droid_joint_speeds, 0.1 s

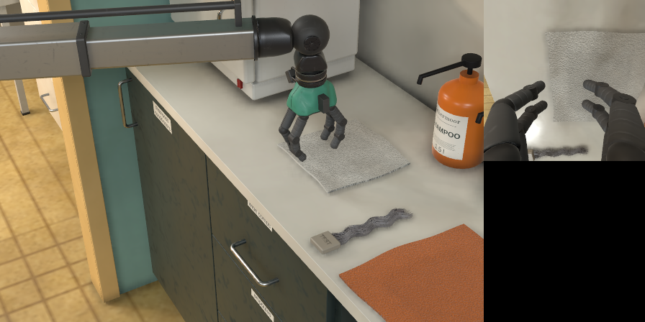R joints -65 264 282 2 -87 -25, 478 946 951, 0 6 -100, 0 100 6, 58, tips 18 -37 147, 18 37 147, -18 37 147, -18 -37 147. Torso joints 867. Camera 1621 211 1855, -74 37 -57, 47 88 -4

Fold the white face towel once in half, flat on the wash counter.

[0.00, -0.001, 0.000, 0.00, 0.00, 0.00, 0.53, 0.000, 0.000, 0.000, 0.000, 0.000, 0.000, 0.000, 0.000, 0.000, 0.000, 0.000, 0.000, -0.069]
